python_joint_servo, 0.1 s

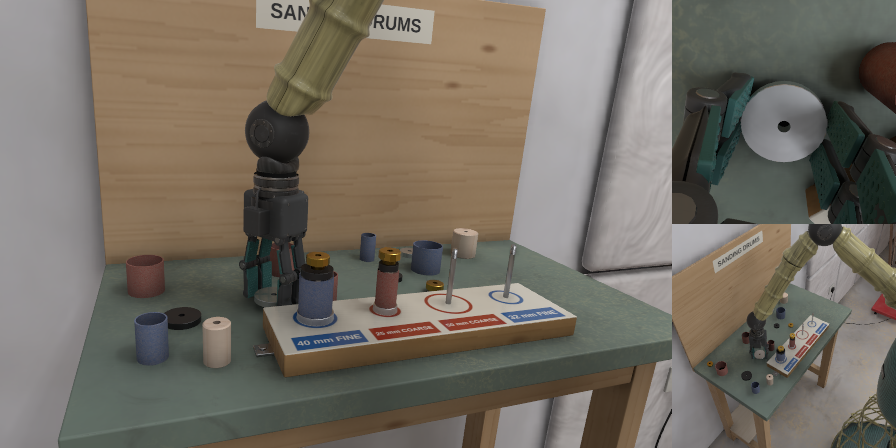R joints 129 5 11 102 -23 -30 103, 745 -162 887, 0 0 -100, -98 -19 0, 54. Torso joints 672. Camera 198 245 1180, 69 -67 -27, -68 -73 5
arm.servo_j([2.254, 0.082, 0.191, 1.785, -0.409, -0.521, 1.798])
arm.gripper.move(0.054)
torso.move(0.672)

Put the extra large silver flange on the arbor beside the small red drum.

arm.servo_j([2.312, 0.108, 0.204, 1.808, -0.423, -0.565, 1.800])
arm.gripper.move(0.044)
